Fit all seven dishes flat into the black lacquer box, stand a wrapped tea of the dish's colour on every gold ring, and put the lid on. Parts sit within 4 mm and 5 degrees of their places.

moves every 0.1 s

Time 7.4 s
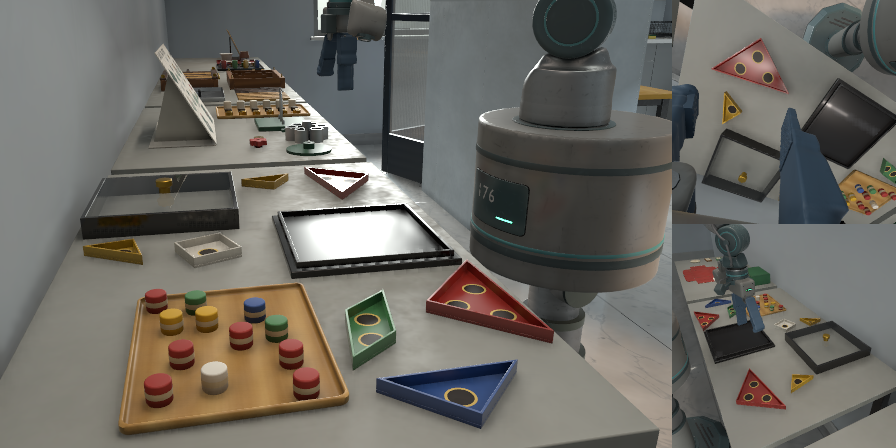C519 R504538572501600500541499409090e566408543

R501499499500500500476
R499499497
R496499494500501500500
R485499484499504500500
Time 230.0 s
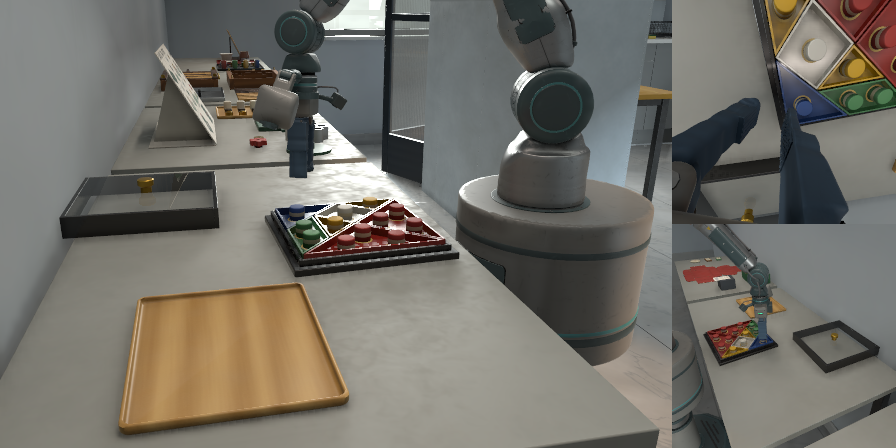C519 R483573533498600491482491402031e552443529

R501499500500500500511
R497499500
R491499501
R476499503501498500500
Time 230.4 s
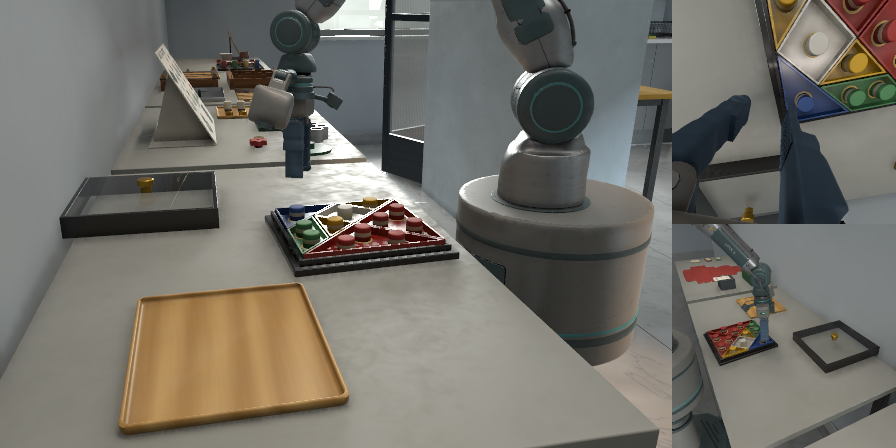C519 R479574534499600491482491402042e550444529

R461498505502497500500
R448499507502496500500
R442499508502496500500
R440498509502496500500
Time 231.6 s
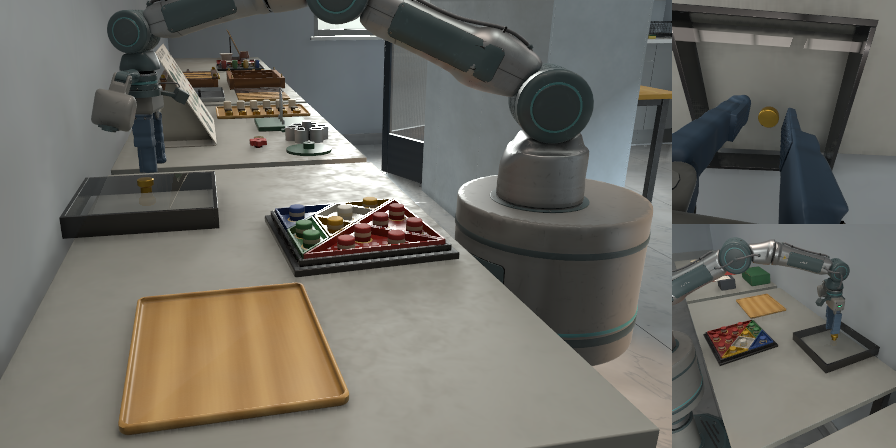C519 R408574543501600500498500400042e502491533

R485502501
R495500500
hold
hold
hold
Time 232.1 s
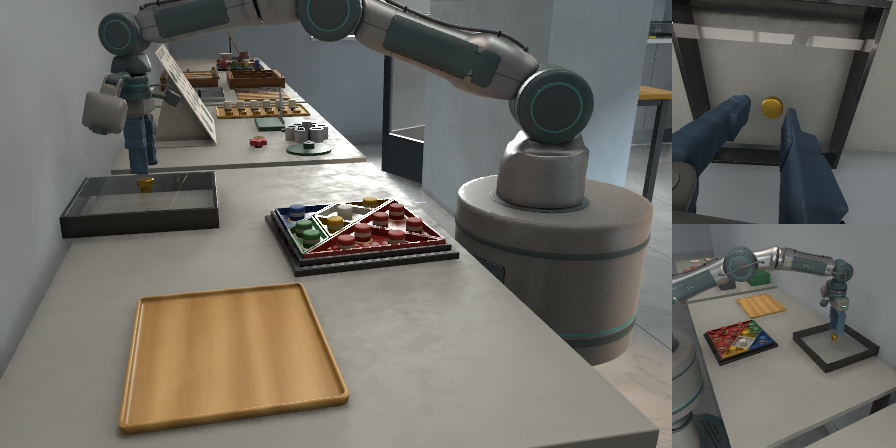C519 R405575543501600500498500400042e499498533

hold
hold
R503498500
hold
hold
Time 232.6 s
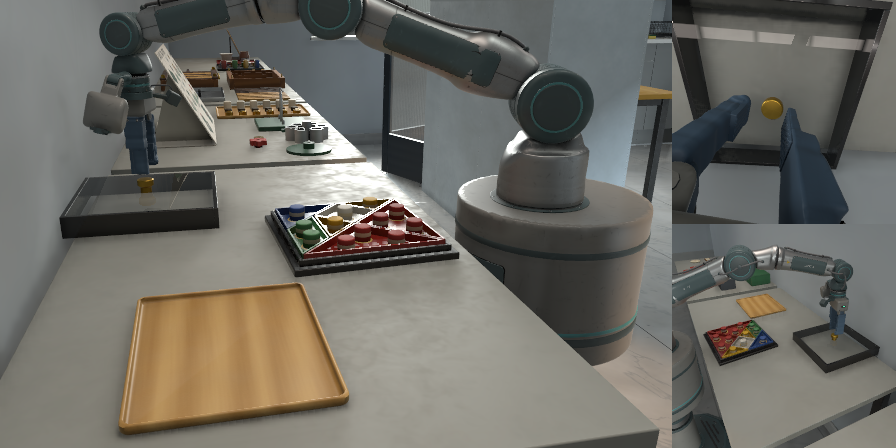C519 R405574543500600500498500400042e499497533

R502498499
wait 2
R501503499
R501508499
R501513499
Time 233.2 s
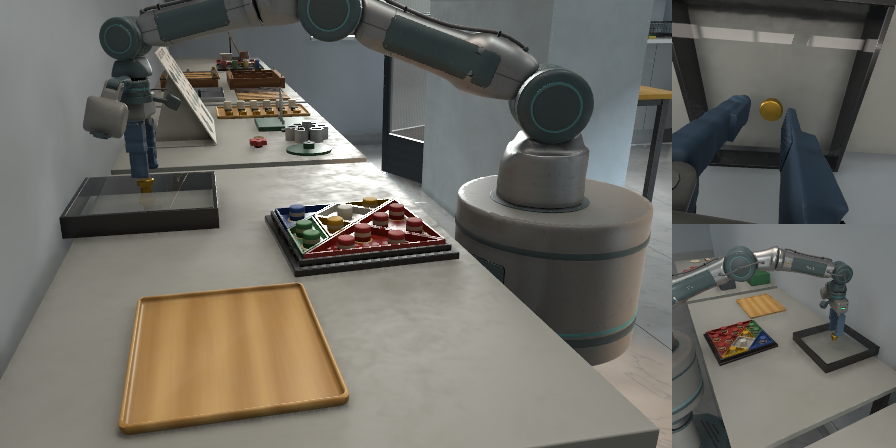C519 R405577543500600500498500400042e499498533

R501515499
R502514499
R502510499
R502504499
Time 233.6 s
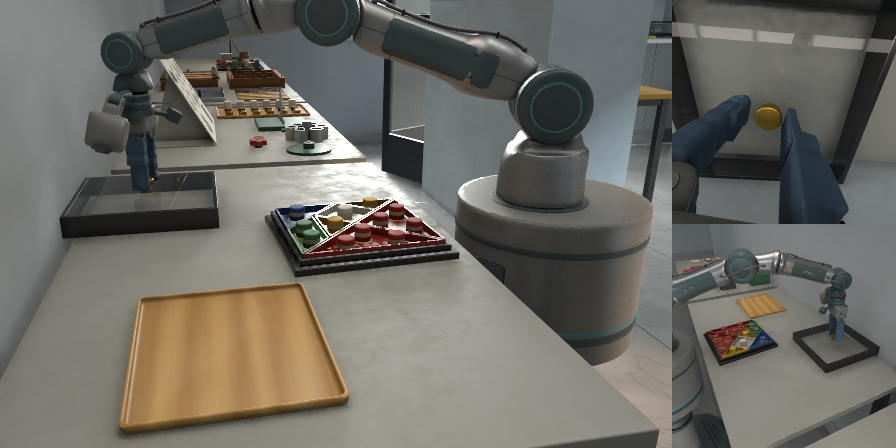C519 R405583543500600500498500400042e498499533

R502501500
R501499500
R501499500500500501479
hold
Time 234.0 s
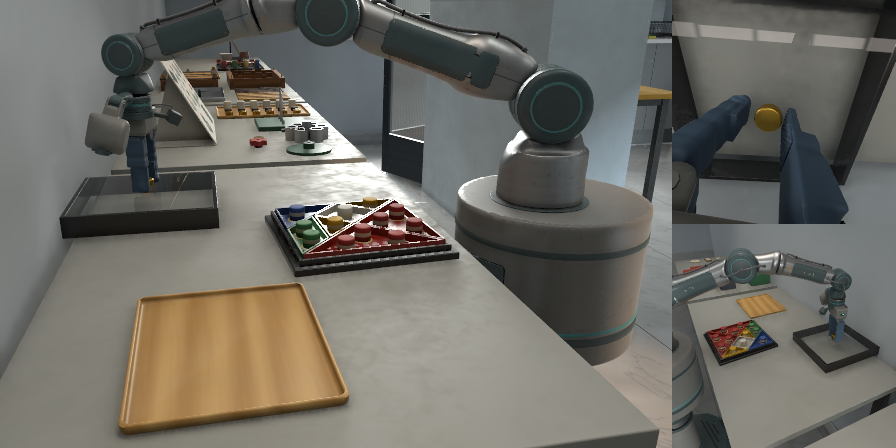C519 R405583543500600500498500400042e498499533

hold
hold
R502498499
hold
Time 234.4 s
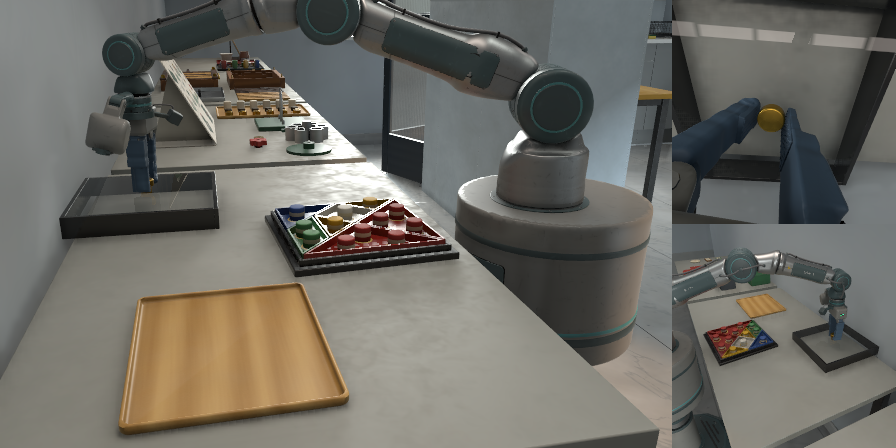C519 R405583543500600500498500400031e498499533

hold
hold
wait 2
R503493500
R505487500
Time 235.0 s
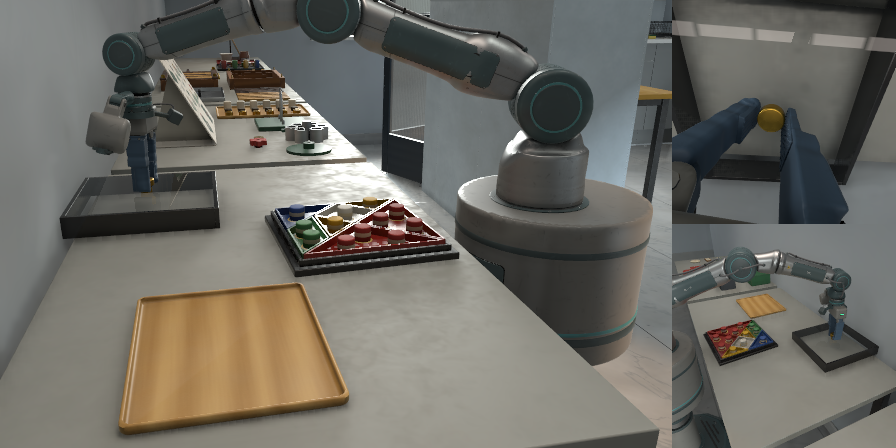C519 R405583543500600500498500400031e499498533

R505475500
R505467500
R507464498
R514469495
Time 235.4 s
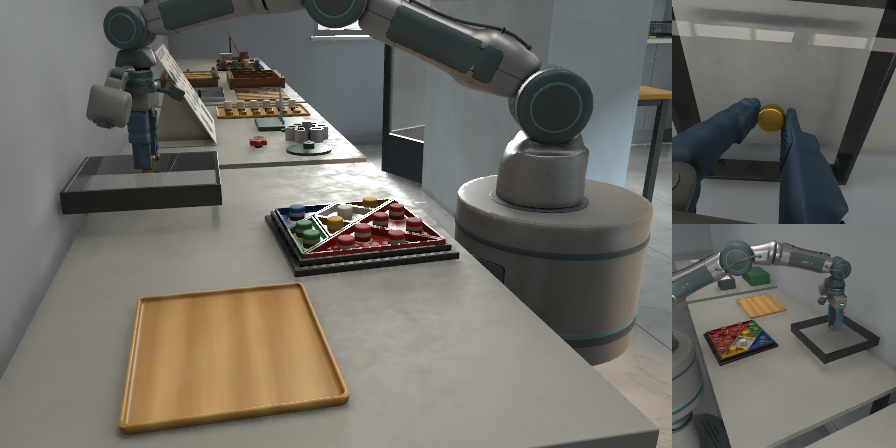C519 R407572543500600500498500400031e501492533

R528480488
R542491483501499499500
R550496480
R553497480500499499500
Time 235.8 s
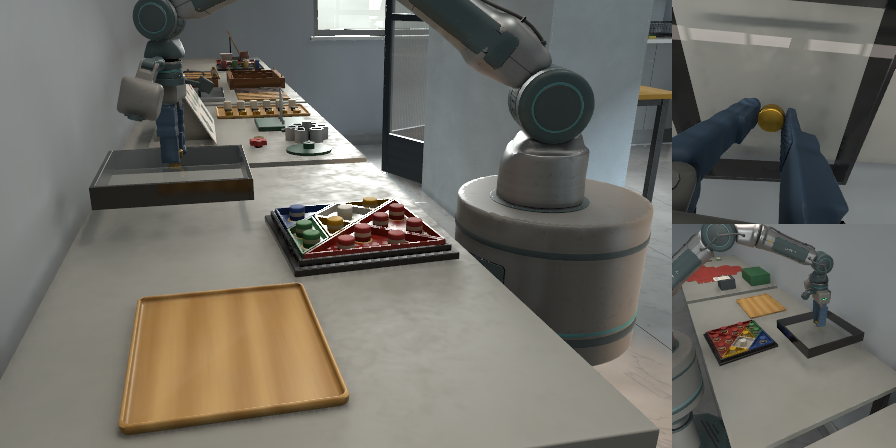C519 R422567537499600501499501400031e513473529

R554497480
R554497479500499499500
R553497479500498499500
R553498479
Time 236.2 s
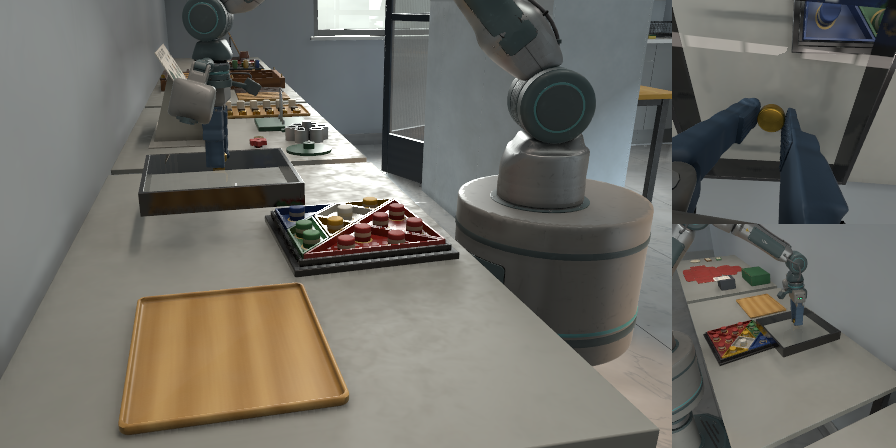C519 R448567527499600500502500400031e529456525

R553498479
R553498479500499499500
R553497479
R553497480500499499500
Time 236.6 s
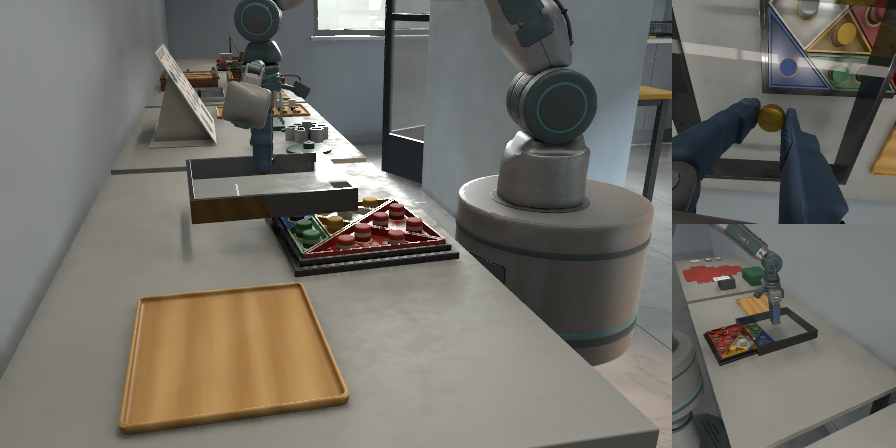C519 R470567519499600500503500400031e545446522

R553497479
R553498479500499499500
R553498479
R552498480499498500500
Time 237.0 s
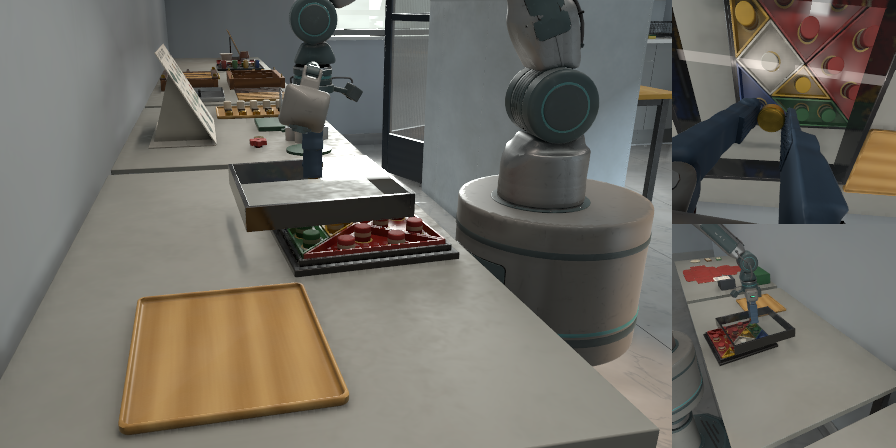C519 R493567511499600500504500400031e561439519

R549498481
R543498483500499499500
R529499488
R516502494
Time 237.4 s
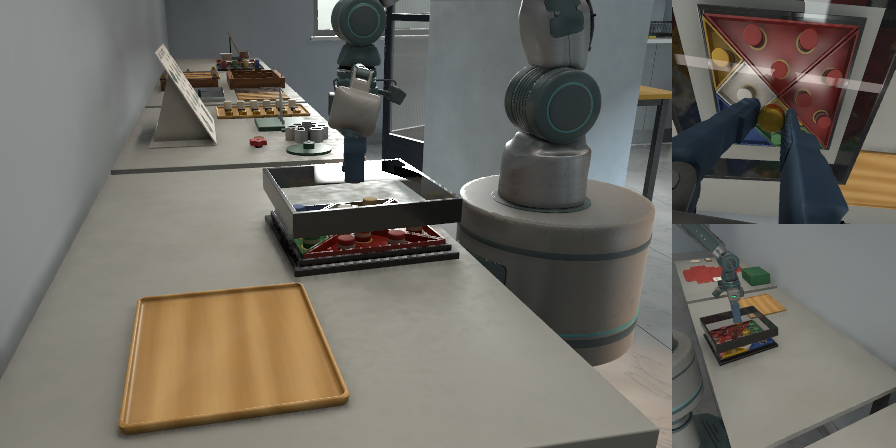C519 R508568505499600500505500400031e574436519

R506505498
R501506499
R500503500
hold
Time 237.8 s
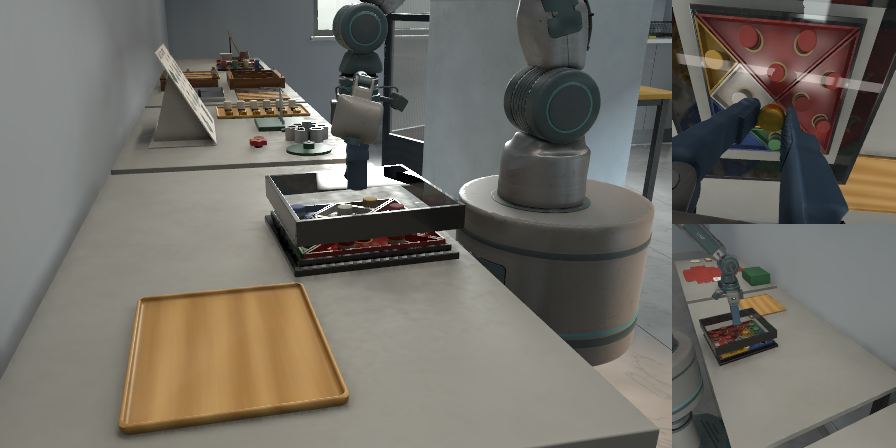C519 R509570505500600500505500400031e573436518

hold
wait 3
R500498500
hold
hold
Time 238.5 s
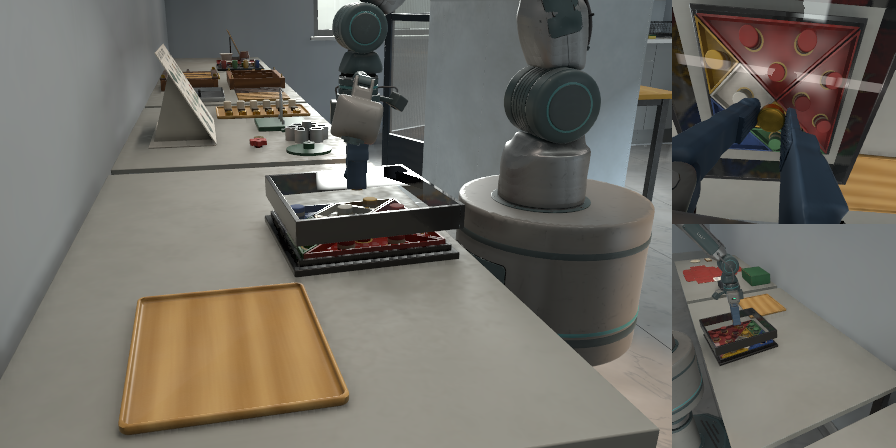C519 R509570505500600500505500400031e573436518

hold
R498499500500499500500
R496501500
R496504500
R498505500500500500500
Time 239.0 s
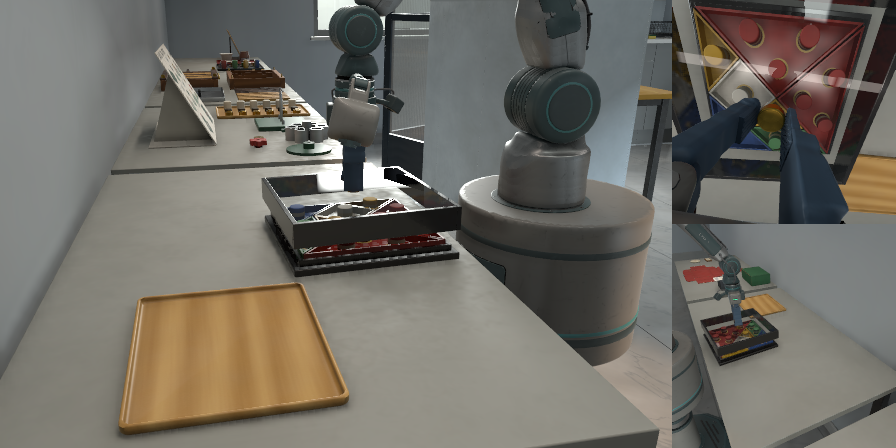C519 R507572505500600500506500400031e570437518

R500507500
R502508500
R502509500
R501509500
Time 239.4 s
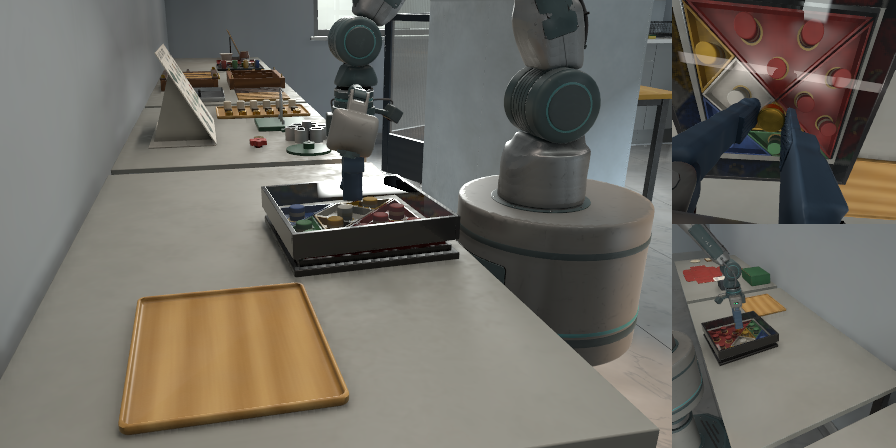C519 R507575505500600500506500400031e566438517

R501509500
R501507500
R501505500
R501505500499500500500
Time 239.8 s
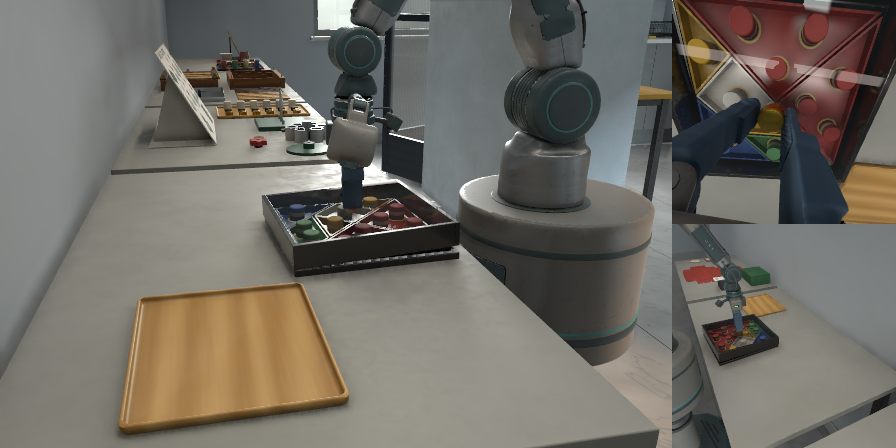C519 R507579505500600500507500400031e564439517

R501506500
hold
R501507500
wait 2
R501503500
R501498500
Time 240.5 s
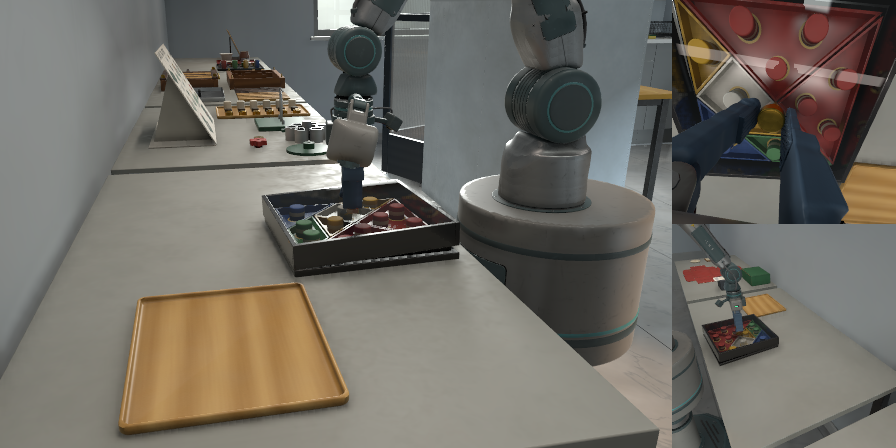C519 R507579505500600500506500400031e563439517

R501488500
R501477501
R502474501
R502480500
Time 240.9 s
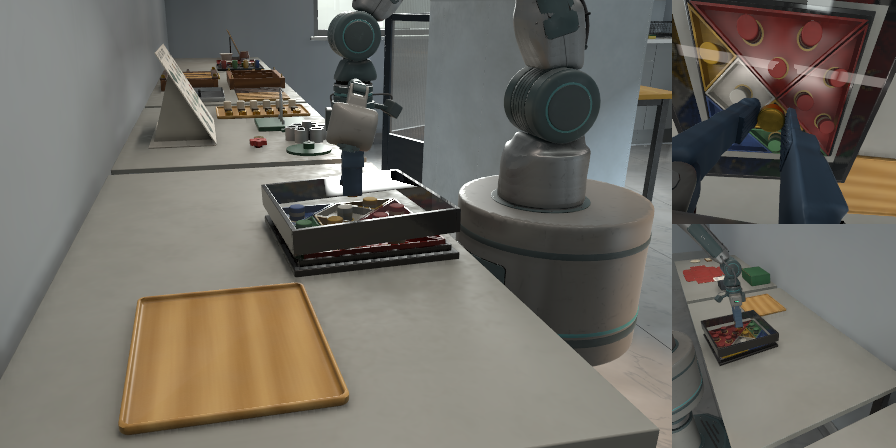C519 R507573505501600499506499400031e570437518

hold
hold
hold
hold
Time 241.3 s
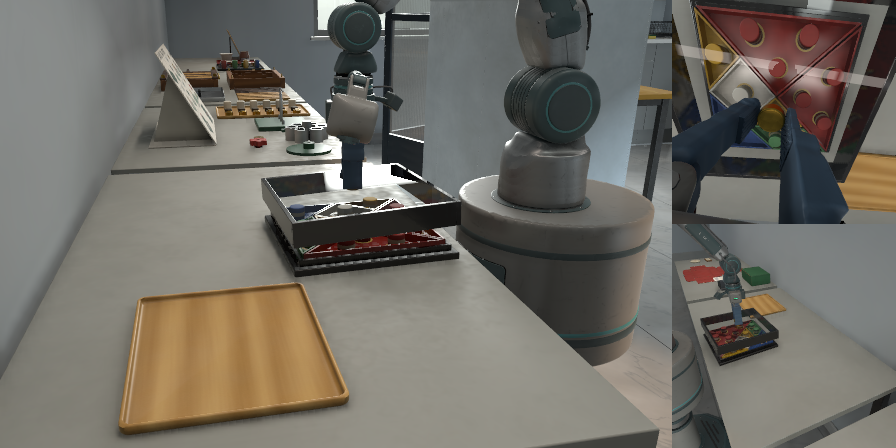C519 R507570505501600499507499400031e571437518

hold
R502498500
hold
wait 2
R500499500500500501500
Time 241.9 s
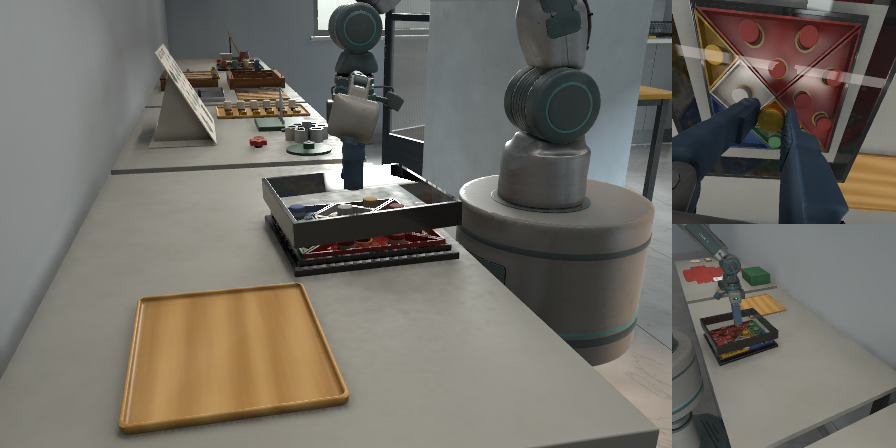C519 R507570505500600499506499400031e571437518

R499501501500499502500
R499503501
R500505500
R501507500
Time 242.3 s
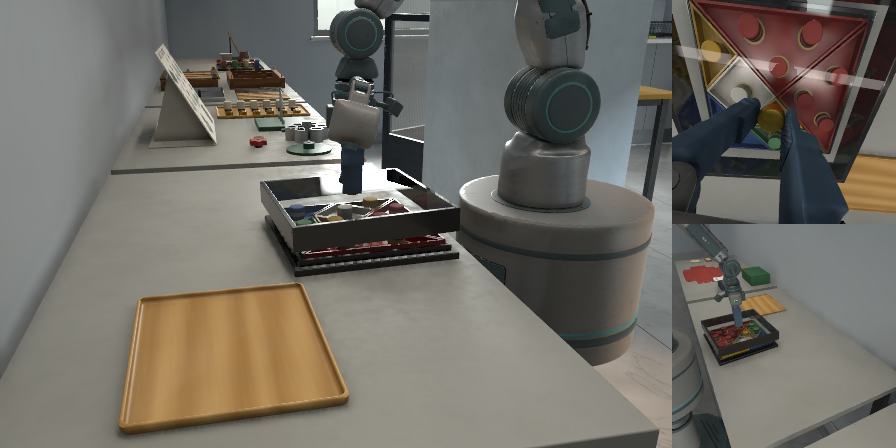C519 R507572505499600499507499400031e570437518

R501509500
R501509500
R501509500
R501508500
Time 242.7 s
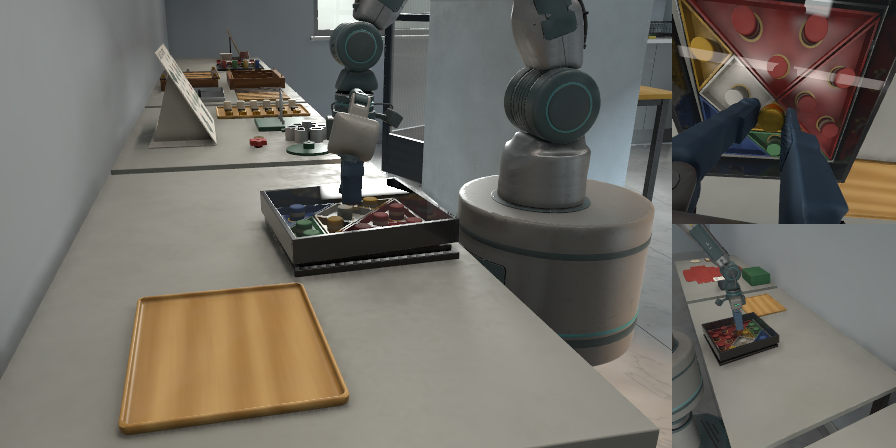C519 R507577505499600499507499400031e566438517

R501508500
R501506500
R501505501
R501506501
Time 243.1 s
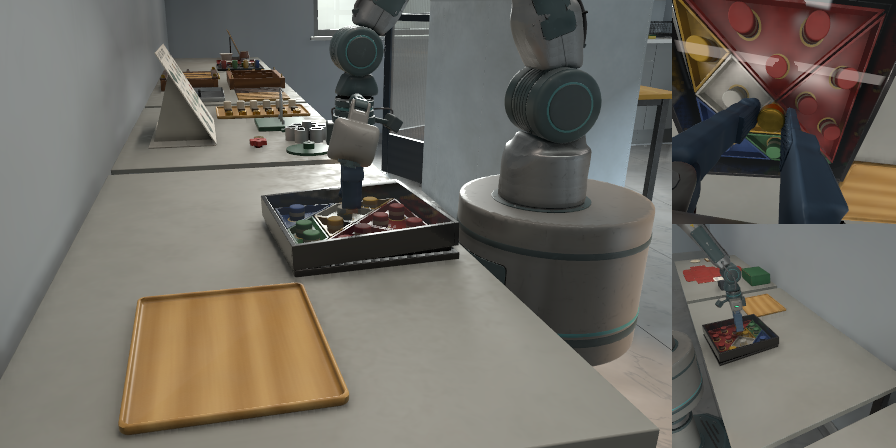C519 R507579505499600499507500400031e564439517

hold
hold
R501502501
R502498501499500500500
R502493501
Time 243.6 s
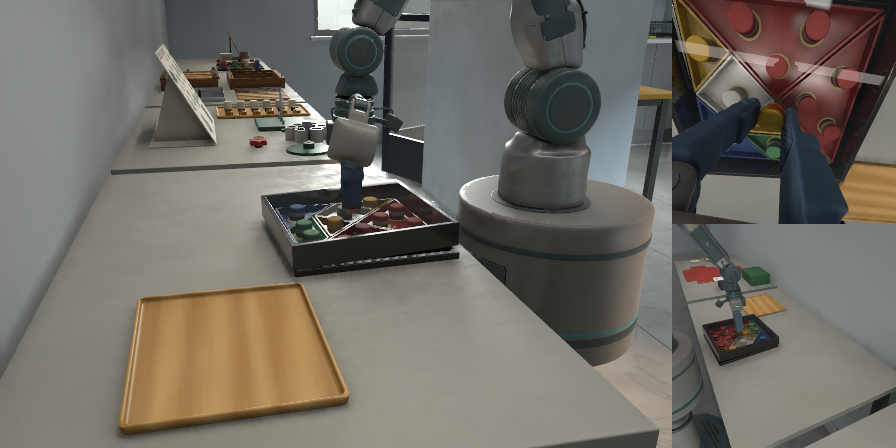C519 R507579505499600499507499400031e564439517

R504488501499500501500
R505488501500501502500
R505492500500502502500
R503495500500501502500
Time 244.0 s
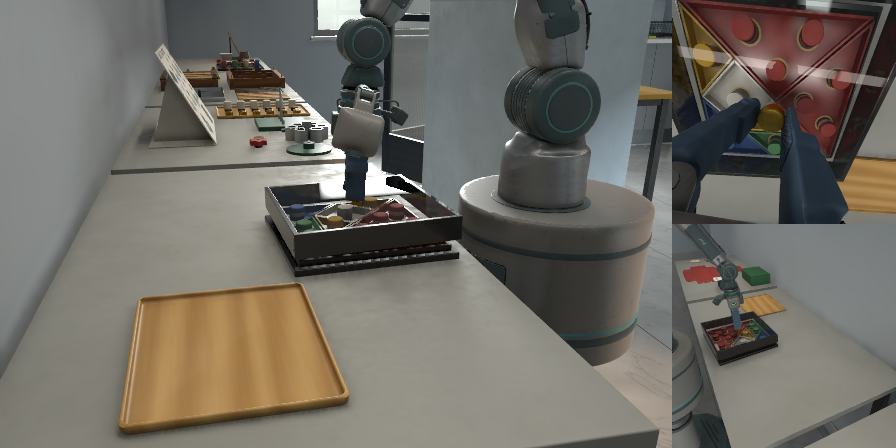C519 R508575505496600498505498400031e569437518

hold
hold
hold
R500499500
R500500499500499501500
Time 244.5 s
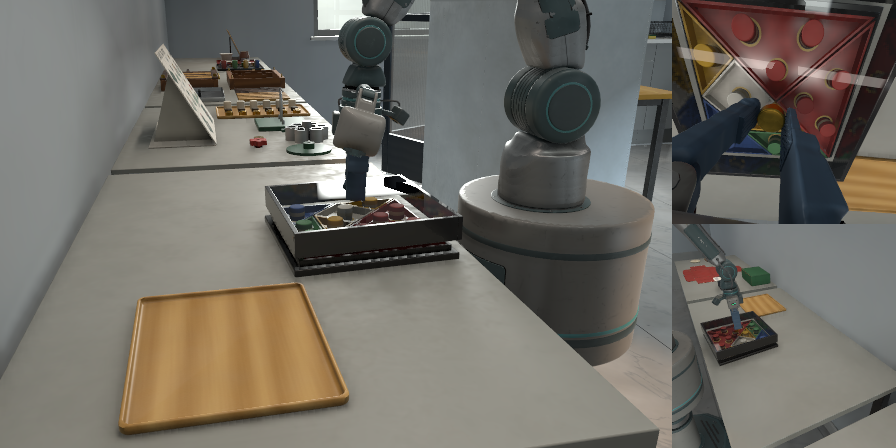C519 R508575505496600498506499400031e570437518

R500501499
R501503500
R500504501
R500505500
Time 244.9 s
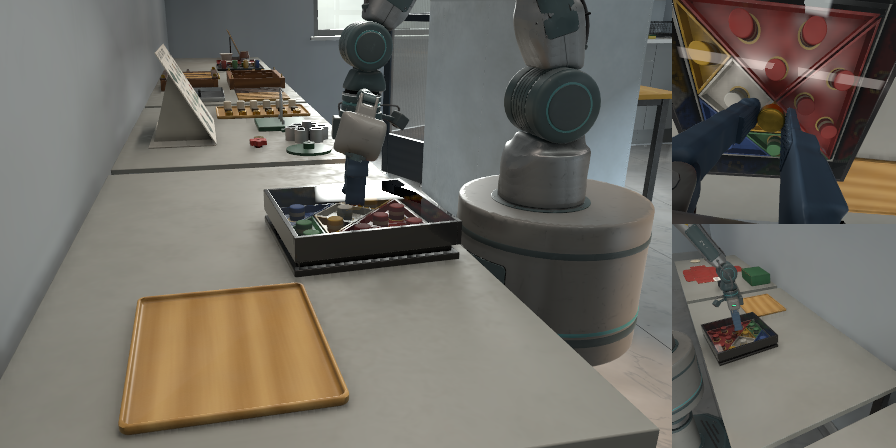C519 R508577505495600498507498400031e568437518

R501505500
R501505500
R501503500
R501502500
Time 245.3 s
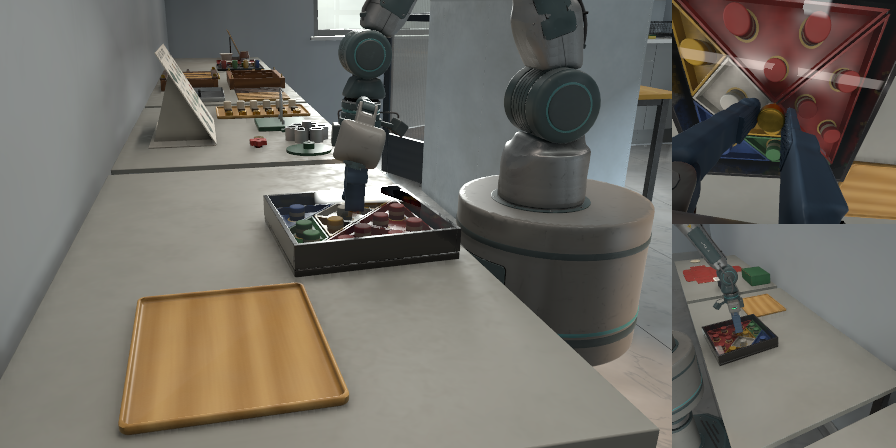C519 R508580505495600498507499400031e565438517

hold
hold
R501501500500500500511
hold
hold
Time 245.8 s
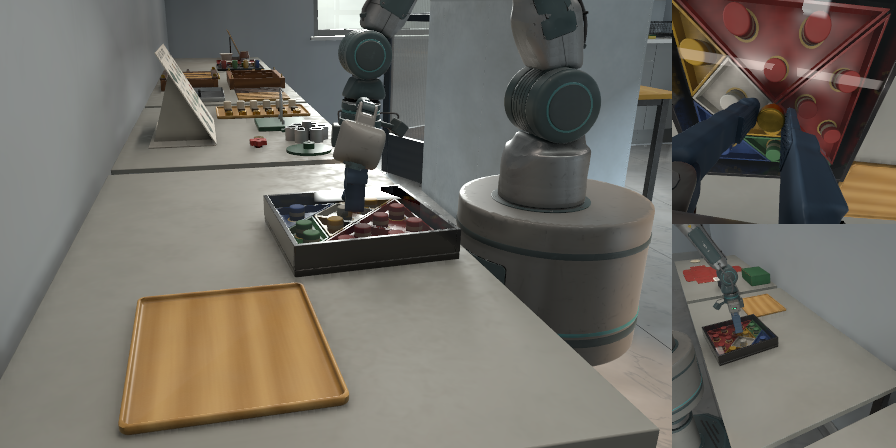C519 R508580505495600498507499400038e565438517

hold
hold
hold
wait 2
R501493500
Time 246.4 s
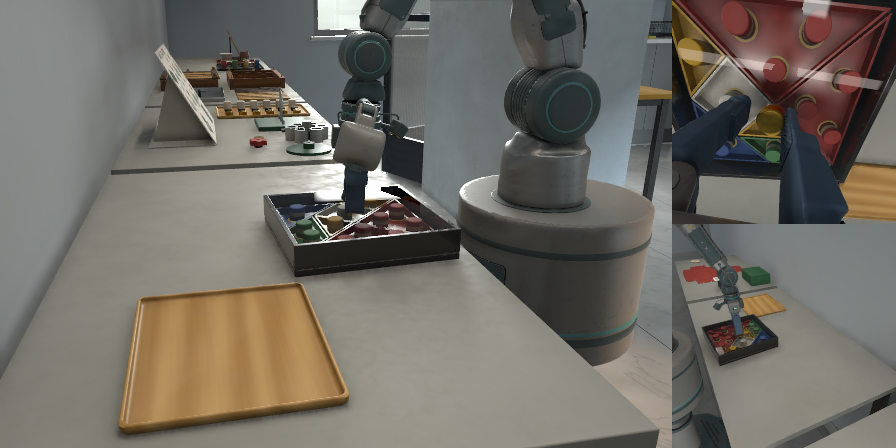C519 R508581505495600498507499400042e565438517

R501486500
R501472500
R501460500
R502454500
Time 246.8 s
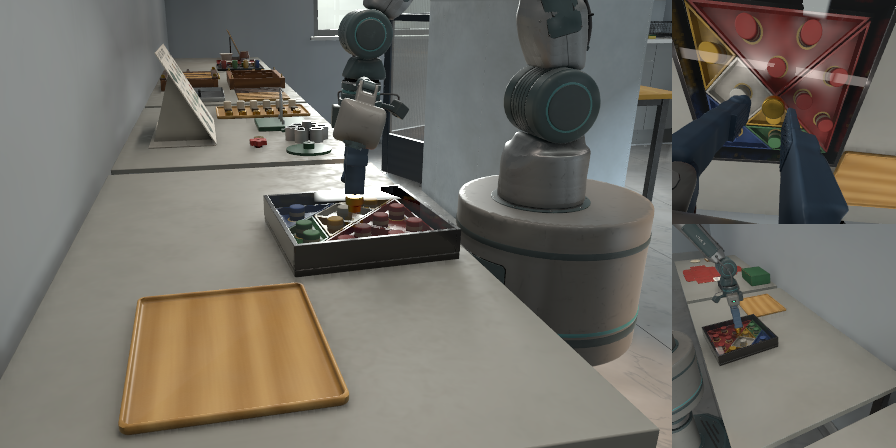C519 R508570505495600498507499400042e575436519

R501456500
R501468500
R501481501
R501491501
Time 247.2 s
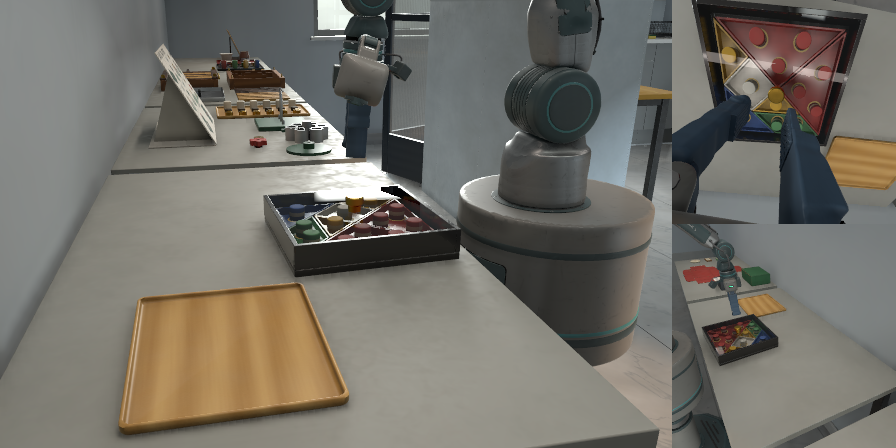C519 R508556505495600498507499400042e586435521

R500496500
hold
hold
hold
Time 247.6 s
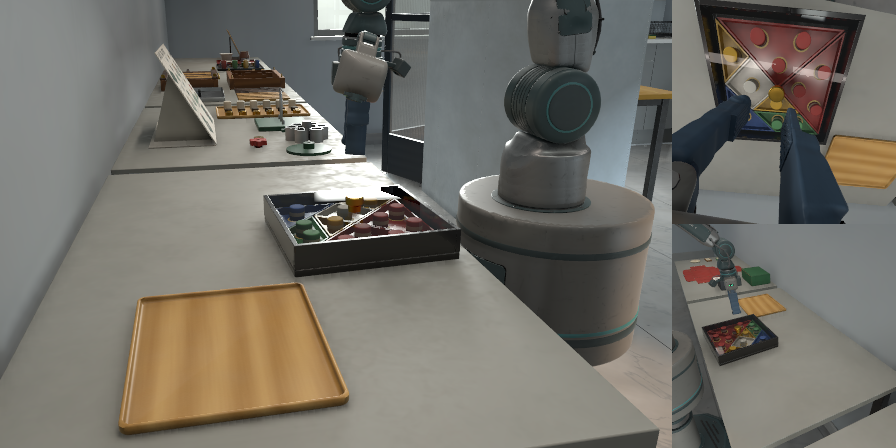C519 R508556505495600498507499400042e586435521

hold
hold
hold
hold
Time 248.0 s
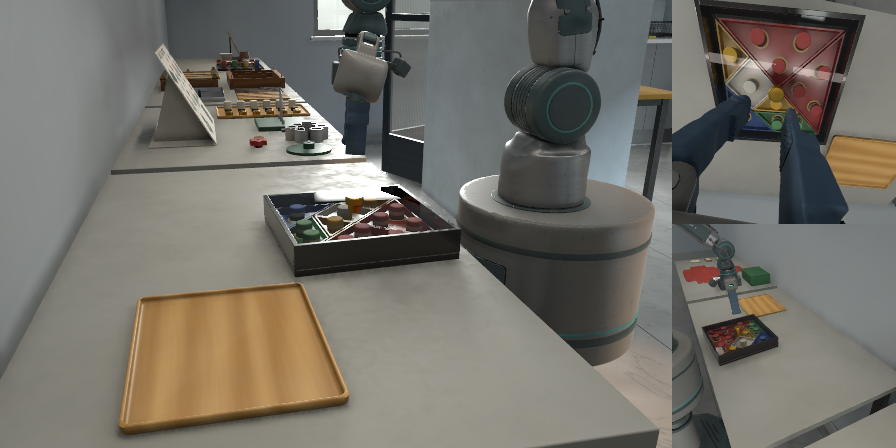C519 R508556505495600498507499400042e586435521

hold
hold
hold
hold
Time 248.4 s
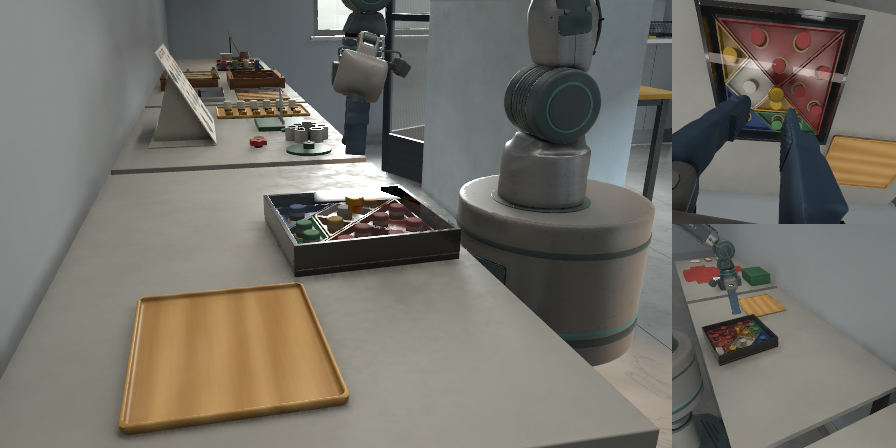C519 R508556505495600498507499400042e586435521

done
